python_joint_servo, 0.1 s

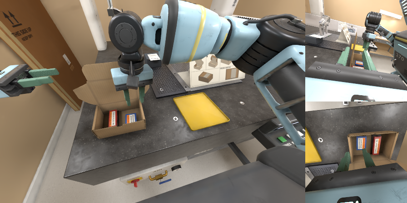R joints 137 18 -90 95 107 -90 69, 478 -23 136, -1 5 -100, -15 99 5, 38. L joints 100 55 -59 80 162 -71 102, 570 228 221, 0 -100 0, -100 0 0, 40. Torso joints 359. Base. Head -14 46. Camera 209 -20 398, 68 -17 -72, -25 -97 0
right.servo_j([2.389, 0.317, -1.577, 1.664, 1.869, -1.577, 1.202])
right.gripper.move(0.038)
left.servo_j([1.751, 0.965, -1.035, 1.388, 2.828, -1.236, 1.776])
left.gripper.move(0.040)
torso.move(0.359)
base.move(0.000, 0.000, 0.000)
head.move(-0.251, 0.799)

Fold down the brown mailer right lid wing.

right.servo_j([2.353, 0.469, -1.496, 1.755, 1.865, -1.595, 0.813])
left.servo_j([1.752, 0.964, -1.035, 1.387, 2.828, -1.237, 1.776])
head.move(-0.254, 0.797)
